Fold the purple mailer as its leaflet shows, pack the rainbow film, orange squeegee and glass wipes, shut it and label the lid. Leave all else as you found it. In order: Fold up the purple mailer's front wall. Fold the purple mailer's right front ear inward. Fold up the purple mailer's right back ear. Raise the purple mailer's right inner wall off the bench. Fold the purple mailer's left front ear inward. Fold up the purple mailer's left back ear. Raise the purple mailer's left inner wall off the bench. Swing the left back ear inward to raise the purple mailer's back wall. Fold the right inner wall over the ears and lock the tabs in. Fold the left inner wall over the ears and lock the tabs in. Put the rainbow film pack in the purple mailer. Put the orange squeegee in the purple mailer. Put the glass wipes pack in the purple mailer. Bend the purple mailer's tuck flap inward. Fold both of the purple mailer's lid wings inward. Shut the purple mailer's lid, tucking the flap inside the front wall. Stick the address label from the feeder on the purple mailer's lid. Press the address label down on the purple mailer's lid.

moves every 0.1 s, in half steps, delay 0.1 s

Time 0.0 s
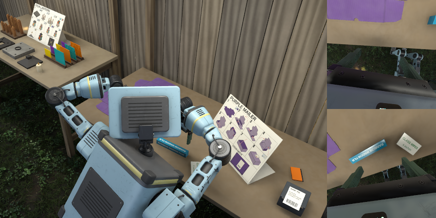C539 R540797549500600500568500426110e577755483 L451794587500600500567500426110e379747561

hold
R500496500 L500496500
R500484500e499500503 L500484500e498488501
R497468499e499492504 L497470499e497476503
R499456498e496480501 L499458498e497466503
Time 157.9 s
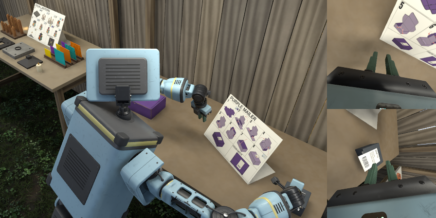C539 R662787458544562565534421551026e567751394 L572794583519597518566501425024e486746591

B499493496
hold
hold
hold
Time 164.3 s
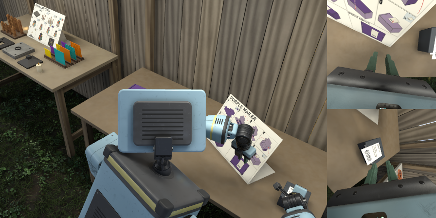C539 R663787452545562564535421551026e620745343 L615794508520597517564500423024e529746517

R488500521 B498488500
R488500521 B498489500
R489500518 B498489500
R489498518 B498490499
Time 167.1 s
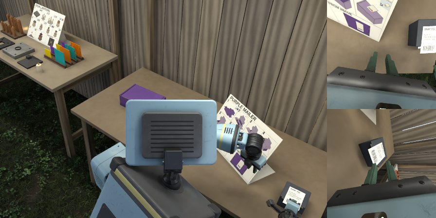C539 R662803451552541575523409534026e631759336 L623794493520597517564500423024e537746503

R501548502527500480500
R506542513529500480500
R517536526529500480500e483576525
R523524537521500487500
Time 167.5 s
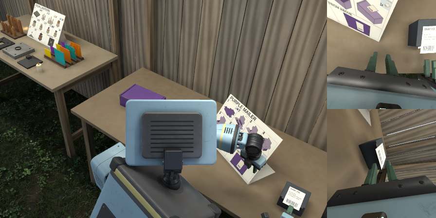C539 R663814452556517581510401514026e627777335 L623794493520597517564500423024e537746503

R527510542510500492500
R524502534
R516500522500500500493
R508498512
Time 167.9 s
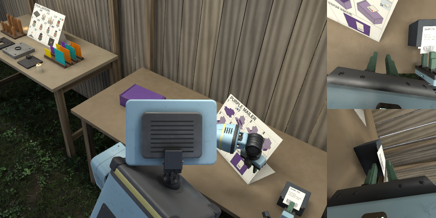C539 R668816460556509582505400507025e626785343 L623794494520597517564500423024e537746503

R502498506500500500493
hold
R499500498500500500495
hold
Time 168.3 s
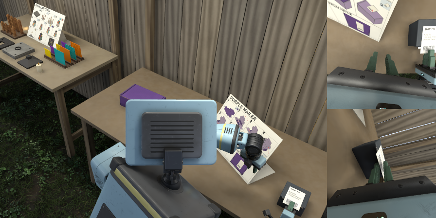C539 R669816461556509582505400507006e626785345 L623794493520597517564500423024e537746503

R500500500500500500497
hold
hold
R499494498
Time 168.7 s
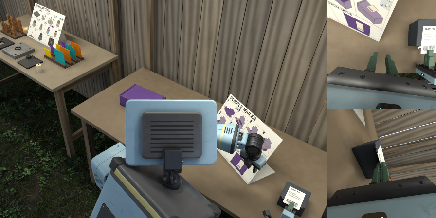C539 R669816461556508582504400507000e626785344 L623794493520597517564500423024e537746503

R496482495
R493466492499500503500
R492454488497500503500
R491446486497500503500
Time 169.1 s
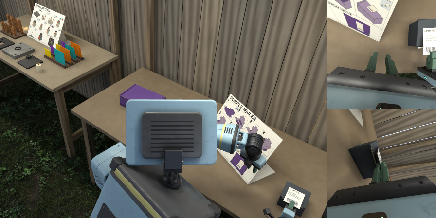C539 R668811460556510582505400508000e627783343 L623794493520597517564500423024e537746503

R491446484495500504500
R492452488
R493464492496500501500e507466489
R496482495
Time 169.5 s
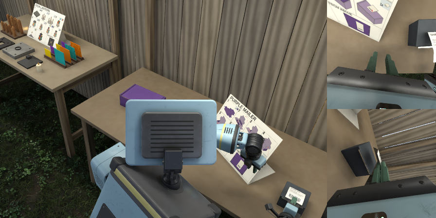C539 R666800457556513582507401511000e629774338 L623794493520597517564500423024e537746503

R499492498
hold
hold
R495496504 L497500505500498500500
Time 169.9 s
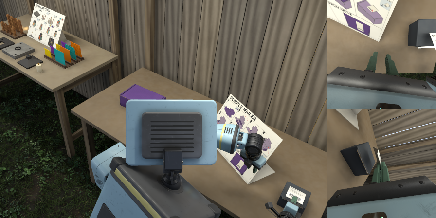C539 R665798456556514582508401512000e629772337 L623794493520597517564500423024e537746503

R463482523500502500500 L488500534500490500500
R428466543500506500500 L476500561500482500500
R412460552500508500500 L472500568499480498500
R411462550500508500500e511498570 L477500558497484499500
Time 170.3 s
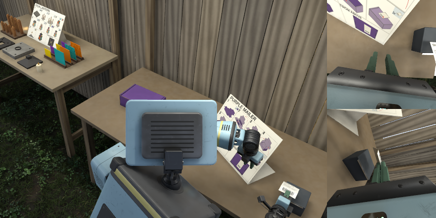C539 R655793463558514580508401511000e631772342 L619794502518597519571500429024e535746506

R416462547500508500500e509496577 L485500539498488501500
R425466542500508500500e504500577 L490500522500492500500
R443474532500506500500 L496500512
R465482520500504500500
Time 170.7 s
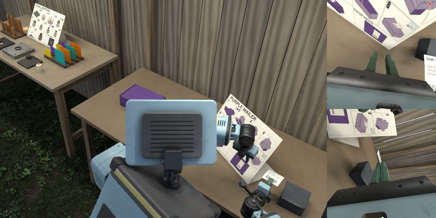C539 R638786472563514577509401511000e632771358 L616794510517597519576499435024e531746511

R484492509
R495498504 L501500497
hold
hold
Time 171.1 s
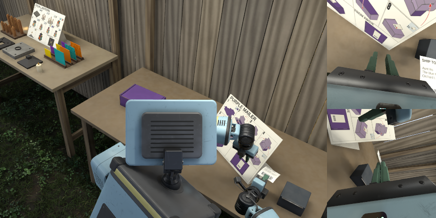C539 R634784474564514576509401511000e632772363 L616794510517597519576500435024e531746511

hold
B500501500
B500503500
B501505500
B501507501
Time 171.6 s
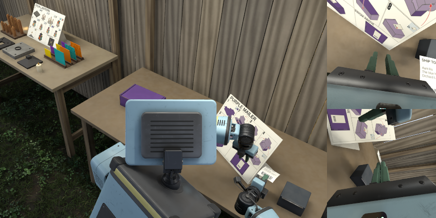C539 R634784475564514576509401510000e632772364 L616794510517597520576500435024e531746511

B501508501
B501510501
B501512501
B502515501
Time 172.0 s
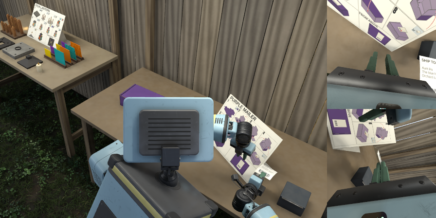C539 R632784479563514576509401511000e630772367 L614794514517597520577500436024e529746514

B502516501
B502518502
B502520502
B502521502
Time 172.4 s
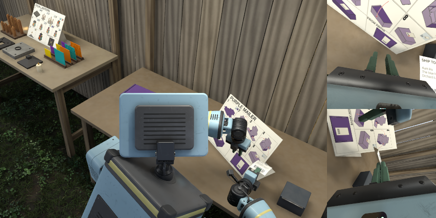C539 R627784485563514576509401511000e626772373 L609794521517597520577500436024e524746520

B502523502
B503524502
B503526502
B503528503
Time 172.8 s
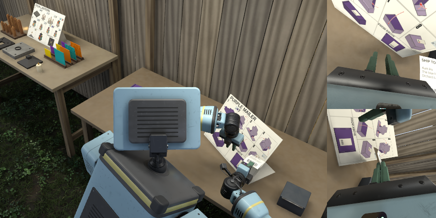C539 R621784495563514577509401511000e620772382 L602794530517597520577500436024e518746529

B503529503
B503530503
B503531502
B504533502
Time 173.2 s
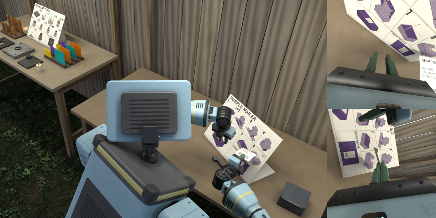C539 R613784507562514577509401511000e613772394 L594794542517597520578500437024e509746539

B504534503
B504535504
B504536503
B504537503
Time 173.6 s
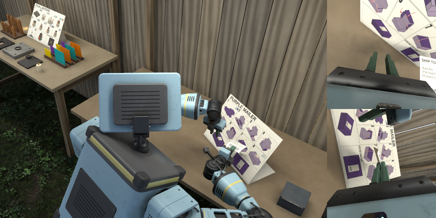C539 R603784520561514578509401511000e605772407 L584794555516597520578500438024e500746552

B504537503
B504538504
B504539504
B504539503
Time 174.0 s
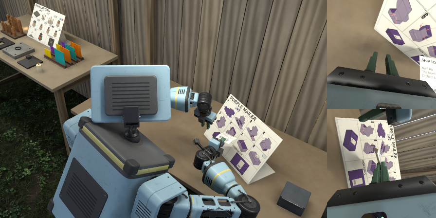C539 R593784535560514578508401511000e596772422 L573794570516597520579500439024e489746565

B504540503
B504540504
B505540504
B505540503
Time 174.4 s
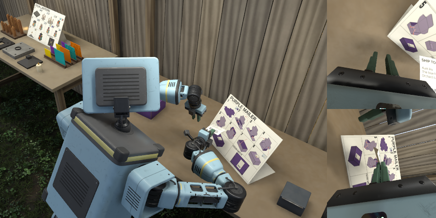C539 R581784551560514579508401511000e586772438 L561794585516597520580499440024e477746580

B504541503
B504541504
B504540504
B505540503
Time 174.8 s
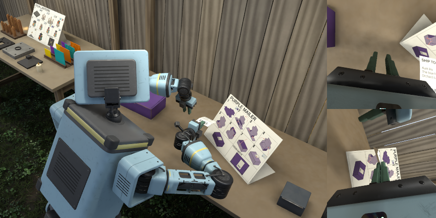C539 R569784567559514580508401511000e575772454 L549794601516597521580499440024e465746595

R502500499 B505540503
B504539504
B504539504
B504538503
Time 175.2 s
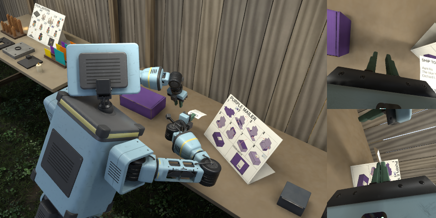C539 R558784582558514580508401511000e565772469 L537794616516597521581499441024e453746609

B504538503
B504537503
B504536503
B504535503
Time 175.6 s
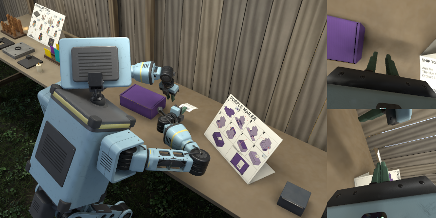C539 R547784596557514581508401511000e554772483 L526794630515597521581499442024e442746622

B503534503
B503533503
B504531503
B504530503
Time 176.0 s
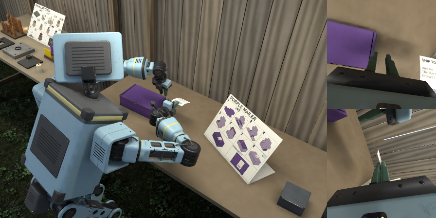C539 R536784609556514581508401511000e545772496 L515794643515597521582499443024e431746634

B503529503
B503528502
B503526502
B502524502
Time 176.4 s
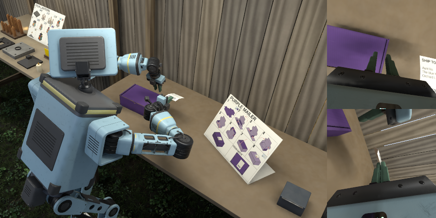C539 R528784620556514582508401511000e537772508 L506794653515597521582499443024e422746644

B502523502
B502522502
B502520502
B502518502
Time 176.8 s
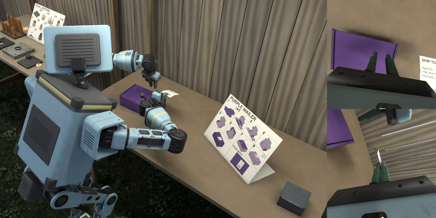C539 R521784628555514582508401511000e531772516 L499794662515597521583499444024e415746652

B502516501
B502514501
B502512501
B501511501
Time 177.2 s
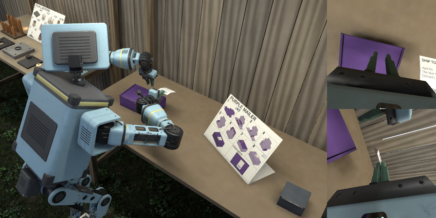C539 R516784634555514582508401511000e526772523 L494794667515597521583499444024e410746658

B501509501
B501507501
B500505501
hold
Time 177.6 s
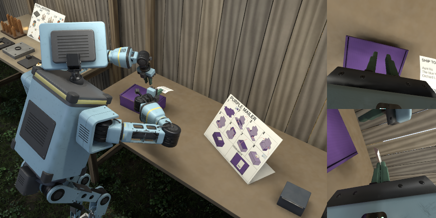C539 R513784637555514583508401512000e524772526 L491794670515597521583499444024e407746661

hold
hold
hold
hold
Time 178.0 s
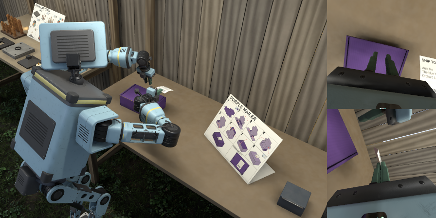C539 R513784637555514583508401511000e523772527 L491794670515597521583500444024e406746662

hold
hold
R493500498
R458504487503500501500
R418510477505500503500
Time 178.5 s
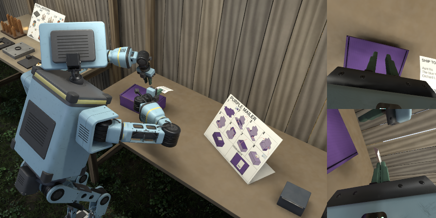C539 R513784637555514583508401511000e523772527 L491794671515597521583500445024e406746662

R403518482504502501500e481536544
R408526495504502499500e473538558
R425534523501502497500e465538566
R442538549e461532572
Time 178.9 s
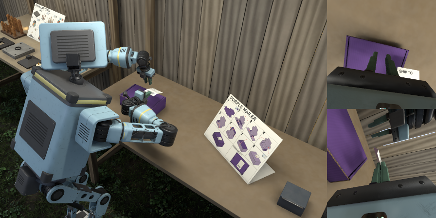C539 R494788634555511583508401508000e519779535 L491794671515597521583500445024e406746662

R459540568496500499500
R474538574
R484528560496500501500
R489518537
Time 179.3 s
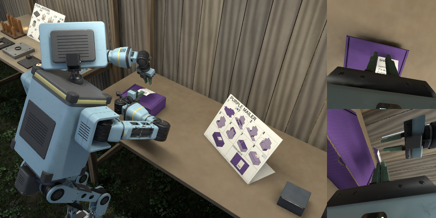C539 R484796647556512582507401510000e510785550 L491794671515597521583500445024e406746662

R495508516
R499504504
hold
hold
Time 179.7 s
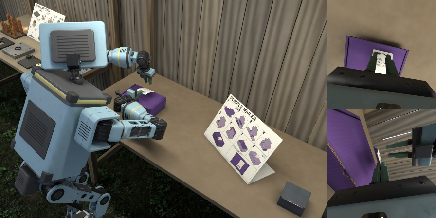C539 R483798652556513582508401511000e507787554 L491794671515597521583500444024e406746662

R503518501
R504534501e498510494
R502538499e498510494
R499532496
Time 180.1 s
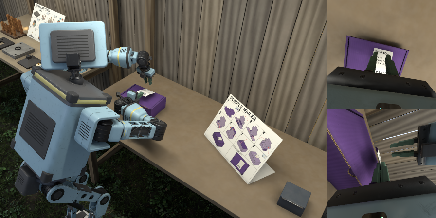C539 R483803652556513582508401511000e507788553 L491794671515597521583500445024e406746662

R496530495
R496526495 L499506498
R496520495 L501532491
R497512497 L504558486
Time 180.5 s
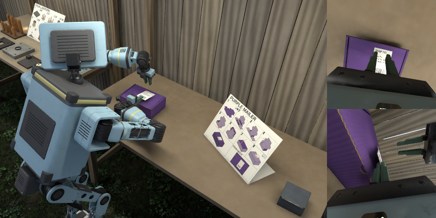C539 R482809651556514582508401511000e506791552 L491795670515597521583499445024e406746662

R499506498 L505566484
L504560486
L501548491
L499534496
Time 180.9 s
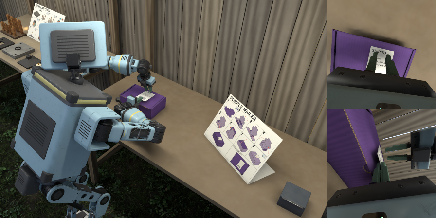C539 R482811651555513582508401511000e505792552 L492809667515597521583500445024e407753661

L500522500
L500514500
L500508500
hold
